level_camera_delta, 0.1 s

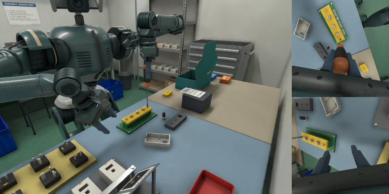R -133 324 465, 35 87 36, -26 45 -85, 56. L 4 209 656, 0 100 -1, -18 1 98, 29. Base. Camera 413, 0 43 90, 100 1 0

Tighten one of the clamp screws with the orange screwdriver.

R500500500 L500503501501555500471 B500500500
